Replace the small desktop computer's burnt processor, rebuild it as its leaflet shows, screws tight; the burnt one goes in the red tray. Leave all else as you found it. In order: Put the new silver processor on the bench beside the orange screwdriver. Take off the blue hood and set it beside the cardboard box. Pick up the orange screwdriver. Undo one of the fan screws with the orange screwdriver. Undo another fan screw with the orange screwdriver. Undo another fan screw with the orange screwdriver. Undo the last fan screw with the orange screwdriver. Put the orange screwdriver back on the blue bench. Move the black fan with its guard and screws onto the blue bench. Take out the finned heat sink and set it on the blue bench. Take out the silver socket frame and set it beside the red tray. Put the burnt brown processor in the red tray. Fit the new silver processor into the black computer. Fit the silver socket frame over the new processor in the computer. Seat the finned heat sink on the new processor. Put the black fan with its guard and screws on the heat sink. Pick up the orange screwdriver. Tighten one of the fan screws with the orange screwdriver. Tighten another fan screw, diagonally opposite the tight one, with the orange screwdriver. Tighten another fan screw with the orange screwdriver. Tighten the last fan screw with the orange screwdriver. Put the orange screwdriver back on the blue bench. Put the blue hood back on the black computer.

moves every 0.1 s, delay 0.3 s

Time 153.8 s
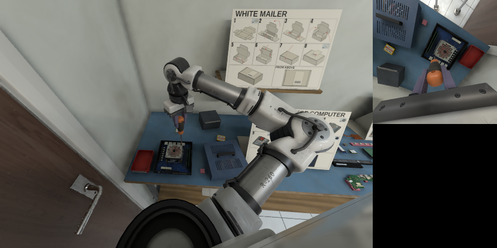C545 R494599345500600500421500439031e566558295 E484545

R499497500500546500500e498478493
R499499501501557500500
R499500501501560500500
R499500501501560500500e497484494
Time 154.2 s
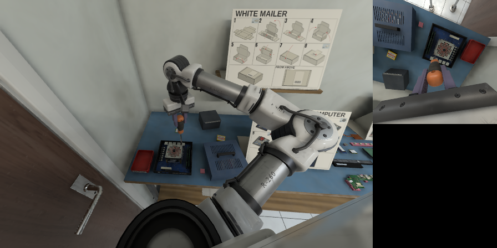C545 R493598345500600500409500459031e566556295 E484545

R499499501500560500500e498492497
R499499501500560501500e499497499
R499500501501560500500e500499500
R500500501501560500500e500503502
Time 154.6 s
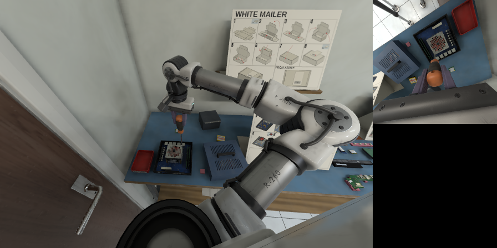C545 R493598345500600500409500542031e565547292 E484545

R500500501501559500500e500500500
R501500502501560500500e500501501
R501500501500560500500e500498499
R501500501500560500500e501504501
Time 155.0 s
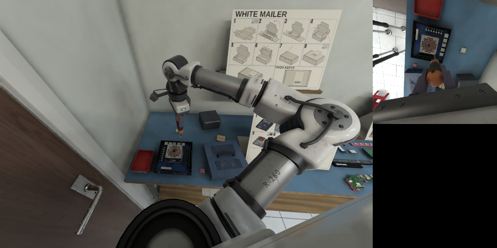C545 R493598346500600500473500596031e564547292 E484545

R502499501501560500500e500498498
R501499501501560500500e501501500
R501500500501560500500e500496498
R501500499500560500500e501501499
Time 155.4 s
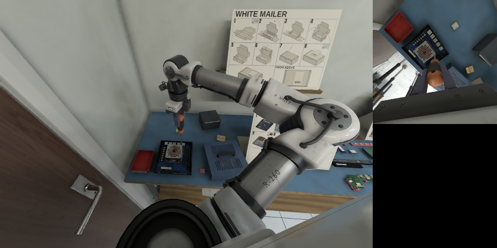C545 R493598346500600500556500583031e564547292 E484545

R502500499500560500500e500500499
R502500499500560500500e501503500
R501500499501560500500e501498498
R501500499501560500500e501500499
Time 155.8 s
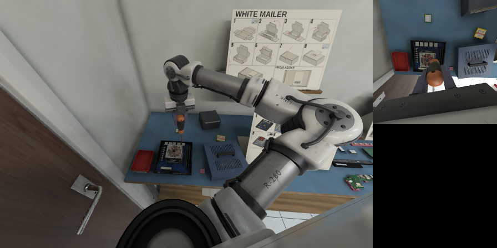C545 R494598346500600500599500511031e565546291 E484545

R501500499500556500500e500499499
R500503499500536500500e500503501
R500506500500510500500
R500505500500478500500
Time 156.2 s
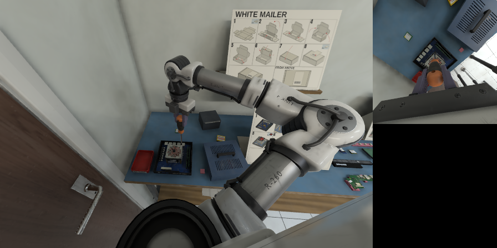C545 R494598346500600500573500432031e565547291 E484545

R500503501499454500500
R499502501499442500500
R499501501499440500500
R499501501499439500500e501511505
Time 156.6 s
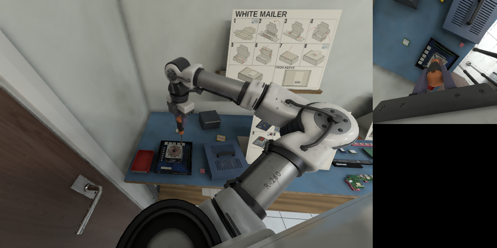C545 R494599346500600500573500432031e566549292 E484545

R499502501499439500500e500506503
R499502500500439500500e500502501
R499501500500440500500e500500500
R499502500499440500500e500499500
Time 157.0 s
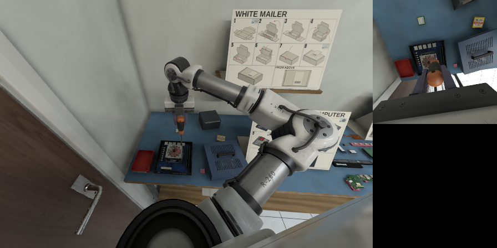C545 R494599346500600500599500511031e566556295 E484545

R499502500499440500500e499498500
R499502499500439499500
R499502499500439500500e500498499
R499502499500439500500
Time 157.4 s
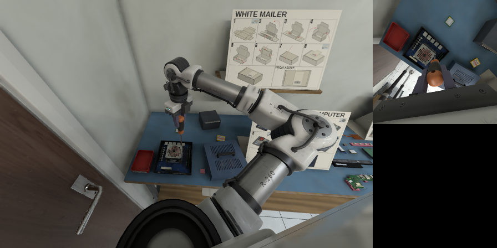C545 R493599346500600500556500583031e566556295 E484545

R500502499500440500500e500498499
R500502499500440499500e500503501
R500502499499439500500e500499499
R500502499500439500500e500500499
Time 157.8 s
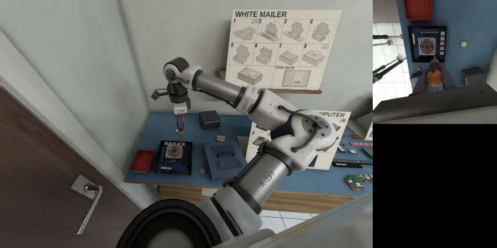C545 R493599346500600500473500596031e566557296 E484545

R501502499500440500500e500497498
R501502499500440500500e501500499
R501502500499439500500e501502500
R501502500499439500500e501501499
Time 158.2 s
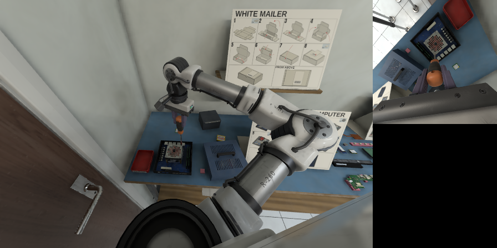C545 R493599345500600500409500542031e566556295 E484545

R501501500500444500500
R501502500500464500500
R500502500500485500500
hold
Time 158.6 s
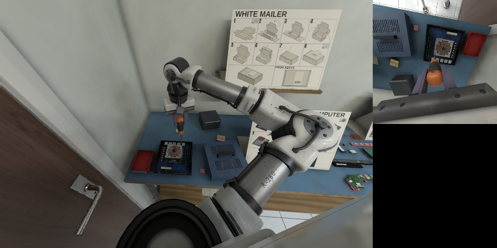C545 R494599345500600500409500458031e566556295 E484545

hold
R500498501
R500495500500504500500
R500494500500524500500e499485495
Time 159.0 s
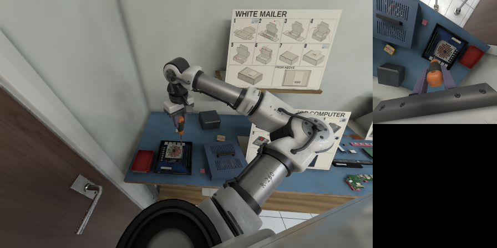C545 R494599345500600500421500439031e566559295 E484545

R499497500500546500500e498477492
R499499500501558500500
R499500501501560500500
R499499501501560500500e497485495
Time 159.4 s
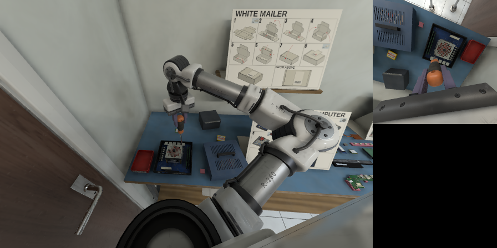C545 R494598345500600500409500459031e566556295 E484545

R499499501500560501500e498493498
R499500501501560501500e499497499
R500500501501560500500e499499500
R500500501501559500500e500503502
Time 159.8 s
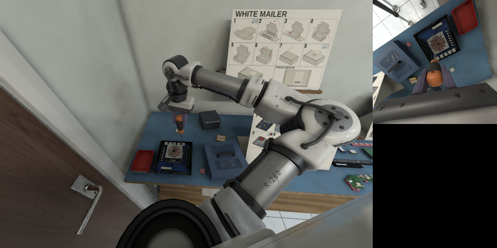C545 R493598345500600500409500542031e565547292 E484545

R500500502500559500500e499499501
R501500502500560500500e500501501
R501500501501560500500e500498499
R501499501501560500500e501503501
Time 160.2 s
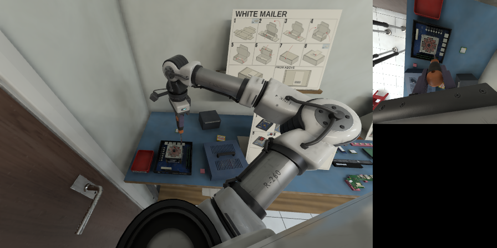C545 R493598345500600500473500596031e565547292 E484545

R501499500501560500500e500498499
R501500500500560500500e501502500
R502500500500560500500e500496497
R501500500501560500500e501501499
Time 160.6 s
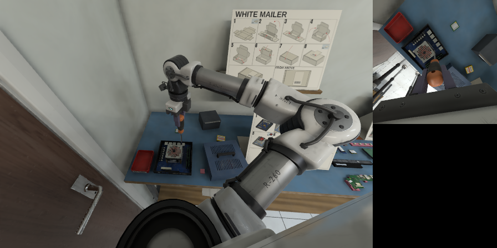C545 R493598346500600500556500583031e565547292 E484545

R501500500501560500500e501500499
R501500499500560500500e501502500
R502500499500560500500e500498498
R501500499500560500500e501501499
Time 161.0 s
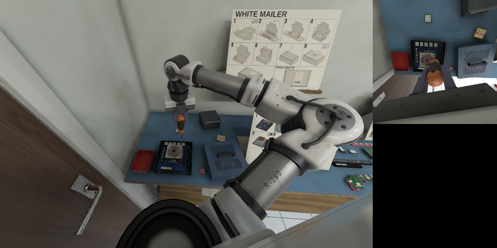C545 R494598346500600500599500511031e565546291 E484545

R501500499500556500500e501500499
R500503499500536500500e501502500
R500507499500510500500
R499506500500478500500
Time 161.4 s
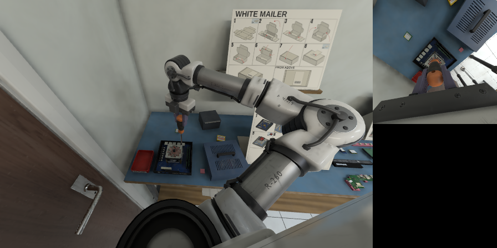C545 R494598346500600500573500432031e565547291 E484545

R500502501499454500500
R500502501499442500500
R499501501499440500500
R499501501500439500500e500512506
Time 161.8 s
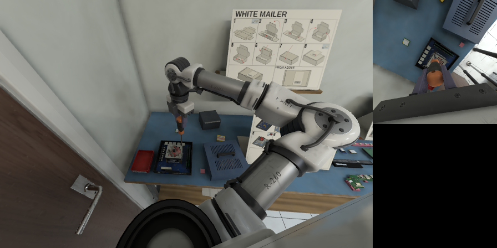C545 R494599346500600500573500432031e566549291 E484545

R499502501499439500500e500507504
R499501500499439500500e500503502
R499501500500439500500e499500501
R499501499499439500500e499498500
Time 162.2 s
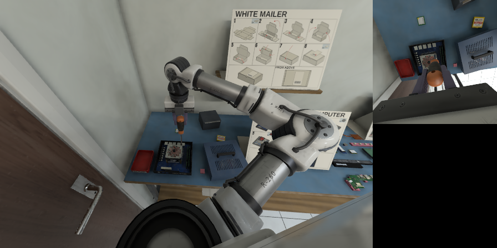C545 R494599346500600500599500511031e566556295 E484545

R499502499499439500500e499498500
R499501499500439499500e500502501
R499501499500440499500e500499500
R499502499499440500500
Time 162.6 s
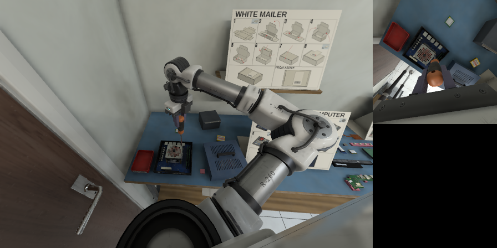C545 R493599346500600500556500583031e566556295 E484545

R500502499499439500500e500498499
R500501499499439500500e500498499
R500502498500439500500e500495497
R500502498500439499500e501502500
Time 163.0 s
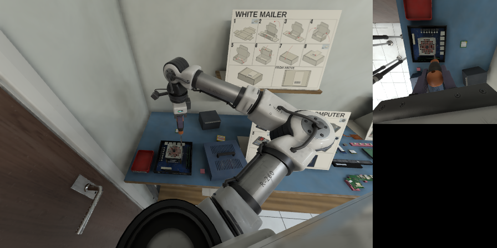C545 R493599346500600500473500596031e566557296 E484545

R501502499499440500500e501500499
R501502500499440500500e501503500
R501502499499439500500e501499498
R501502499500439500500e500500499
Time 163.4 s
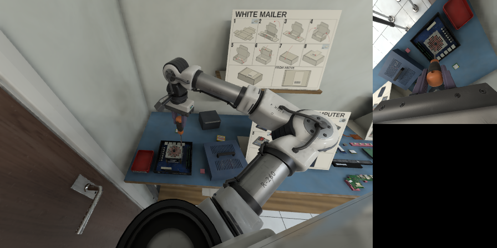C545 R493599345500600500409500542031e566556295 E484545

R502501500499444500500
R501501500499464500500
R501502500500485500500
hold
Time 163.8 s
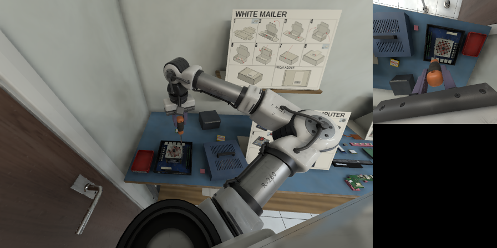C545 R494599345500600500409500458031e566556294 E484545

R500502500
R500501501
R500498501
R500495500500504500500
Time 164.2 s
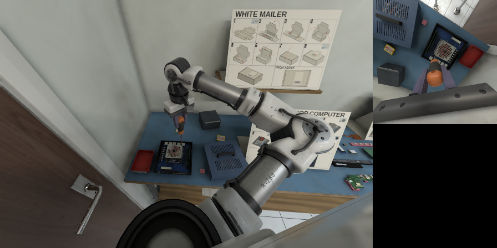C545 R494599345500600500421500439031e567559295 E484545

R499494500500524500500
R498497500500546500500e497477493
R498499500500558500500
R499500500501560500500
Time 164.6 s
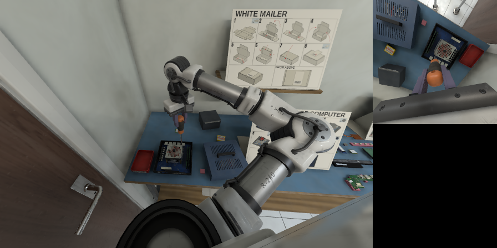C545 R494598345500600500418500443031e566558295 E484545

R499500501501560500500e498485494
R499500501500560500500e498492498
R499499502500560500500e499497500
R500500501501559500500e499499500
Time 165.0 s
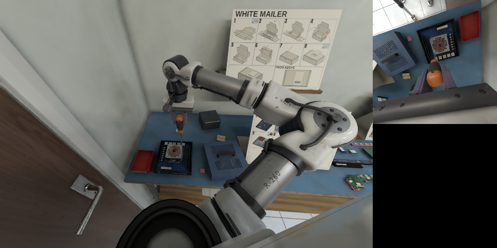C545 R493598345500600500402500522031e565549292 E484545

R500500501501559500500e501504502
R501500501501560500500e500500500
R501499502500560500500e500501501
R501500501500560500500e499497499
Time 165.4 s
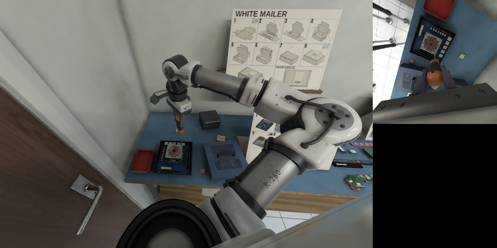C545 R493598345500600500453500588031e564546292 E484545

R501500501501560500500e500500500
R501500500501560500500e500498498
R501499500501560500500e501503500
R502499500500560500500e500497498
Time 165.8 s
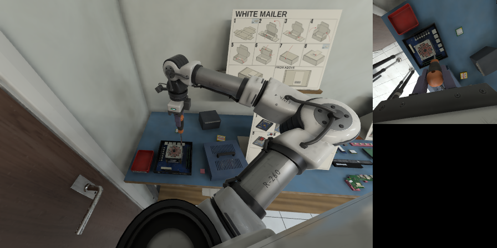C545 R493598346500600500537500593031e564547292 E484545

R502500500500560500500e501501500
R502500500501560500500e501500499
R501500499501560500500e501503500
R501500499500560500500e500498498
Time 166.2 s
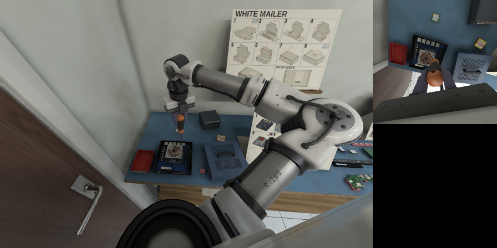C545 R494598346500600500595500532031e565546291 E484545

R500500498500560500500e500499499
R500500499500556500500e500500500
R500503499500536500500
R500507500500510500500e502506502
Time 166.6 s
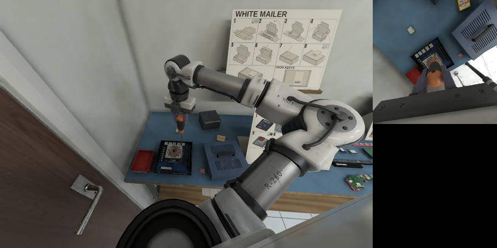C545 R494598346500600500586500449031e565547291 E484545

R500506500500478500500e503514505
R500502501499454500500e503521509
R500502501499443500500
R499502501499440500500
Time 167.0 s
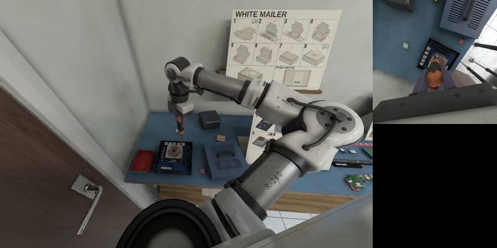C545 R494599345500600500561500421031e565547291 E484545

R499502501499439500500e500510505
R499502501499439500500e499505503
R499502500499439500500e500498499
R499502500500439500500e500500500
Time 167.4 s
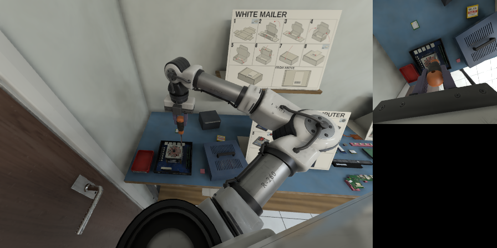C545 R494599346500600500599500489031e566556295 E484545

R499502499499439500500e500501501
R499502499499439500500e499502502
R499502499499439500500e500504502
R499502499499439500500e500499500
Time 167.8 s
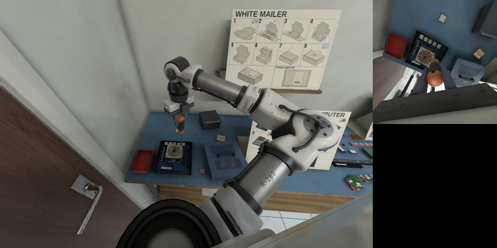C545 R494599346500600500573500568031e566556295 E484545

R499502499499439499500
R499502498499439500500e500498499
R500502498499438500500e501501499
R500502498499439500500e501496497
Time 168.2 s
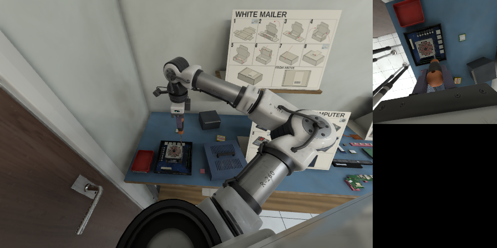C545 R493599346500600500495500600031e566557295 E484545

R500502499499439500500e501500499
R501502499499439500500e501501499
R501502499499439500500e501503500
R501502499499439500500e501498498
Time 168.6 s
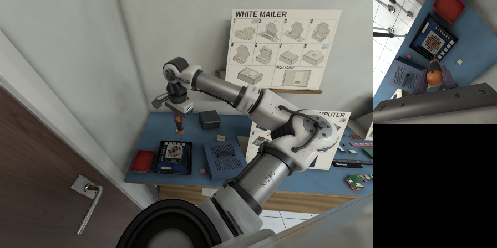C545 R493599345500600500421500561031e566556295 E484545

R501502499499439500500e501498498
R501502499499443500500
R501502500500463500500
R501502500499485500500
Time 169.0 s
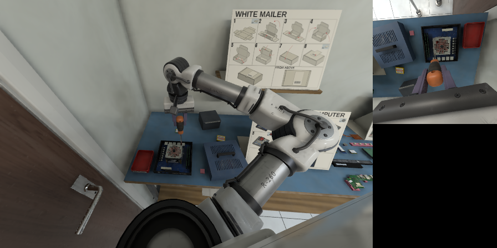C545 R493599345500600500402500479031e566556295 E484545

hold
hold
R500498500
R500495500500503500500
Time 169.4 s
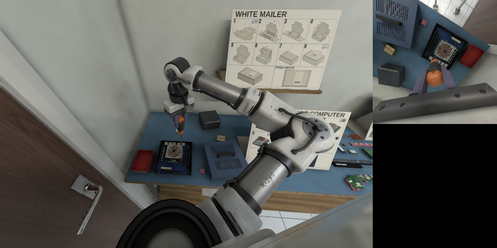C545 R494599345500600500420500440031e567558295 E484545

R499494500500521500500
R499497500500542500500
R499499500500553500500
R499500501501555500500e497477491
R499499501501555500500
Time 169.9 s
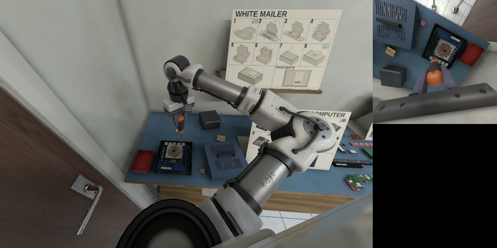C545 R494598345500600500414500449031e566557295 E484545

R499499501501555500500e498490497
R499500501500555500500
R499501501500555500500e500502502
R500500501501555500500e500500500
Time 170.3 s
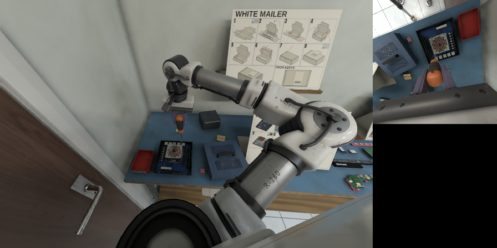C545 R493598345500600500403500525031e565547292 E484545

R500499501501555500500e501504501
R501499501501555500500e499498499
R501500502501555500500e499499500
R501500501501556500500e499497499
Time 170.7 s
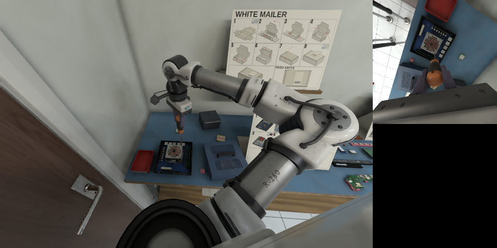C545 R493598345500600500450500587031e564547292 E484545

R501500501500556500500e501501500
R501500500500555500500e501500499
R501500500501551500500e500499499
R501503500501533500500
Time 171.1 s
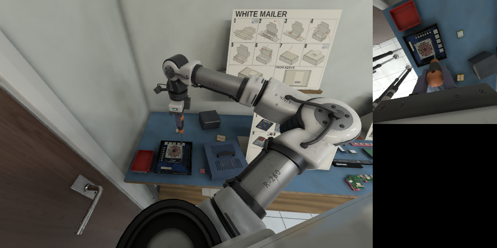C545 R493597346500600500527500596031e564546292 E484545

R500506500500509500500
R500506500500480500500
R499503500500458500500
R499502500499447500500
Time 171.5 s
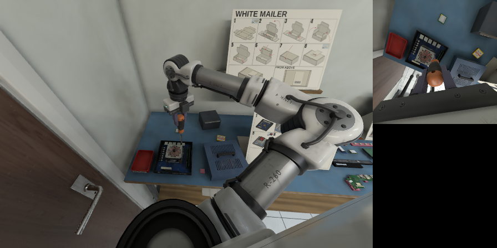C545 R494598346500600500581500558031e565546291 E484545

R499502500499444500500
R499502499500444500500
R500502499500444500500e501505501
R500502499499444500500
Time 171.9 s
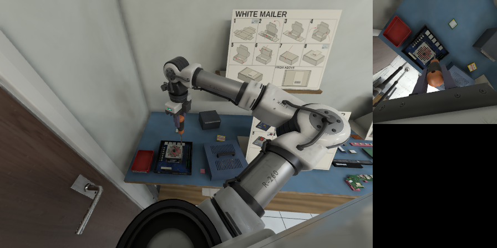C545 R493599346500600500546500589031e565552294 E484545

R500502499499444500500e500498499
R500502499500444499500e500501500
R500502499500444500500e501498498
R500502499500443500500e501500499
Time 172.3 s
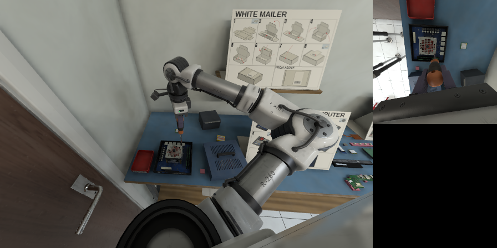C545 R493599346500600500468500595031e566556295 E484545

R501502499499443500500e501502500
R501502499500444500500e501500498
R501502499500444500500
R501502500500444499500
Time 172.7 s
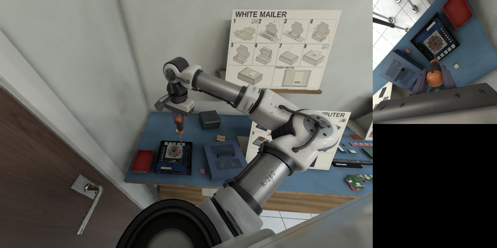C545 R493599345500600500410500543031e566556295 E484545

R501502500499448499500e500517507
R501502500499466500500
hold
R500502500500497500500
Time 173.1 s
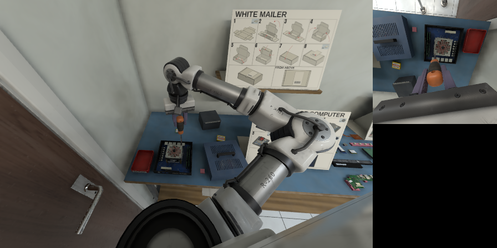C545 R493599345500600500406500466031e566559296 E484545

hold
R500501500
R500495500e499486496
R500489500500504500500e498474492
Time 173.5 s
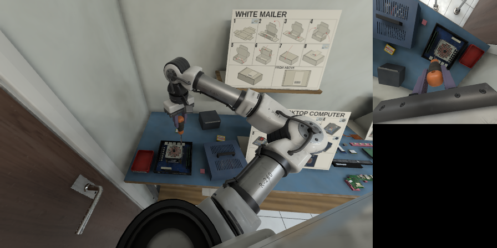C545 R494599345500600500420500439031e566562297 E484545

R498489500500524500500e496470491
R496494500500547500500e496476493
R494498501500559500500e495482497
R493499501501561500500
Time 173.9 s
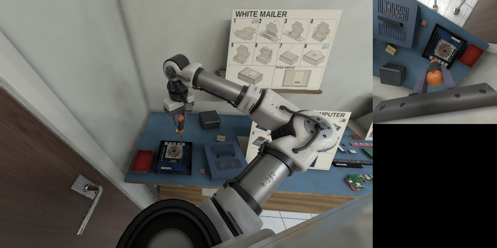C545 R494596345500600500417500444031e566557295 E484545

R491499501501560500500
R490499501501561500500e493492504
R488500502501561501500e494499507
R488501503501561501500e494503510
